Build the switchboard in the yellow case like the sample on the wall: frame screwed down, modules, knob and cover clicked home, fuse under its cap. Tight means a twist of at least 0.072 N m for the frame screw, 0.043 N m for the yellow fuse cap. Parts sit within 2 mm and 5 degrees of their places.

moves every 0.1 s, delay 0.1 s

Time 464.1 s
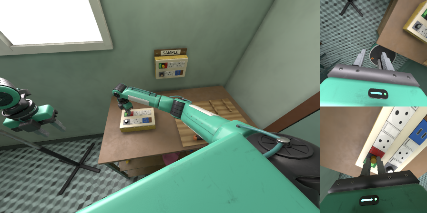C549 R440659373500600499559500419019e527608339 L392600302500600500592500540049e343556224 E476549

R501500499501528500500
hold
hold
hold
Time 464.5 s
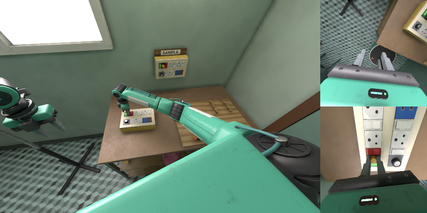C549 R440659373500600500529500404018e527610338 L392600302500600500592500540049e343556224 E476549

R502500499500500500510
R502500499500500500509
hold
R501498500
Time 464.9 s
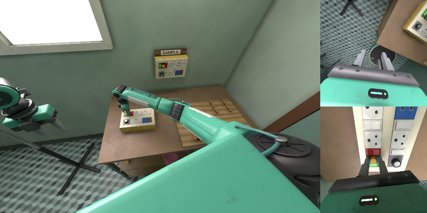C549 R440660372500600500529500404027e527610338 L392600302500600500592500540049e343556224 E476549

R501498500500489500500
R501498499500468500500e501490507
R501499500500455500500
R502499500499451500500
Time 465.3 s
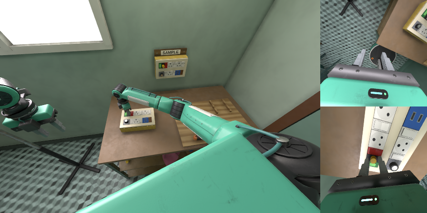C549 R440659373500600500565500424027e528607340 L392600302500600500592500540049e343556224 E476549

R501499499499450500500
R501499499500450501500e501488507
R502498499500451500500
R502499500500451500500
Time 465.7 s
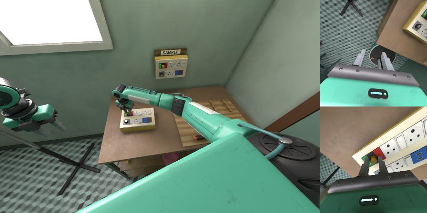C549 R440660372500600500598500481027e529604342 L392600302500600500592500540049e343556224 E476549

R501499500500450500500
R501499499500450500500
R501499499500451500500e499489506
R502498500500451500500
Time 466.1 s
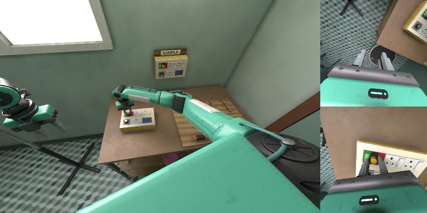C549 R440660372500600500578500562027e529598346 L392600302500600500592500540049e343556224 E476549

R502498500499450500500
R501499499499450500500
R501499499500462500500
R502499500500483500500
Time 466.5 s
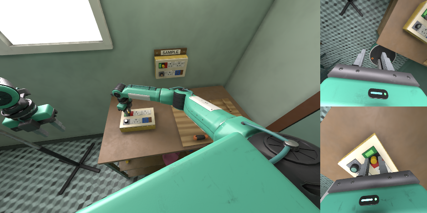C549 R440659372500600500524500597027e529596347 L392600302500600500592500540049e343556224 E476549

R502499500500496500500
hold
R501499499500500500495
hold
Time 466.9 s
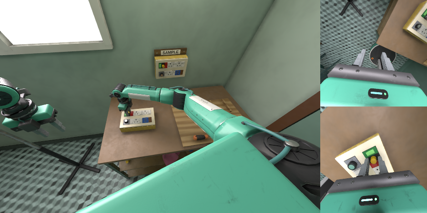C549 R440659373501600500516500599027e530595347 L392600302500600500592500540049e343556224 E476549

hold
R501499500501501501495
hold
R501499499500500500495
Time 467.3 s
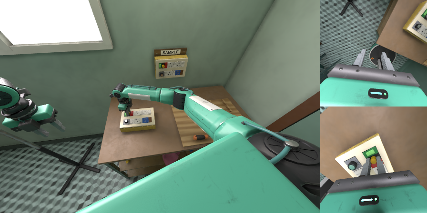C549 R440659373500600500516500599019e530595347 L392600302500600500592500540049e343556224 E476549

hold
R501499499500500500495
R501499499500500500504
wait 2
R501499499500521500500e497499499
R501499499500541500500
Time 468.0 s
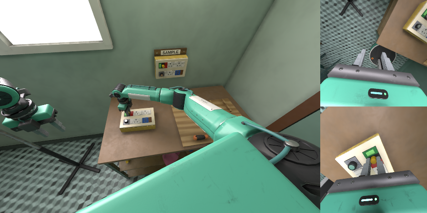C549 R440659372500600500521500598018e529595347 L392600302500600500592500540049e343556224 E476549

R502499499500548501500
R502499499500549501500
R501499499500549500500
R501499500500549500500
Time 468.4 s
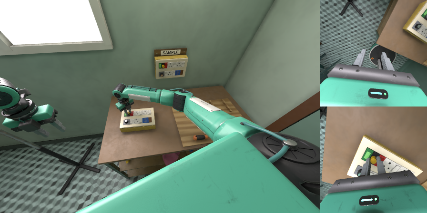C549 R440659372500600500581500559019e529599345 L392600302500600500592500540049e343556224 E476549

R501499499500549501500e498508495
R501499499500548501500
R501499499500549500500
R501499499500549500500e495507494
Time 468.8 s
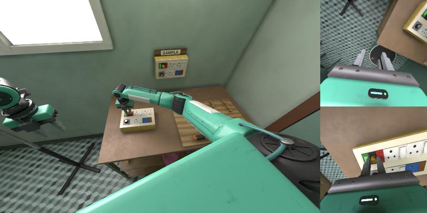C549 R440659372500600500599500488019e528604342 L392600302500600500592500540049e343556224 E476549

R501499500500548500500
R501500500500549501500
R501500500501549501500
R501500499500545500500e495507494
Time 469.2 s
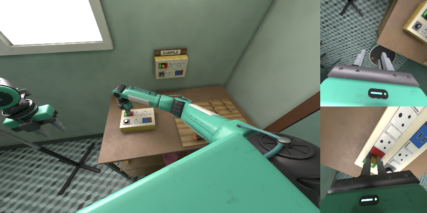C549 R440660373500600500572500430018e528607340 L392600302500600500592500540049e343556224 E476549

R501499499500528500500
hold
hold
hold
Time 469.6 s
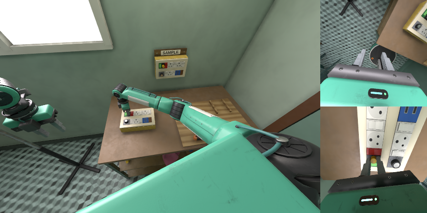C549 R440659373500600500536500407018e527609339 L392600302500600500592500540049e343556224 E476549

R502499499500501500510
R502499499500501500509
hold
hold
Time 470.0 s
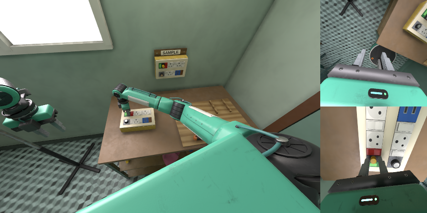C549 R440659372500600500535500406027e527609339 L392600302500600500592500540049e343556224 E476549

R501499500500488500500
R501499500500468500500
R501499500500455500500
R501499499500451500500
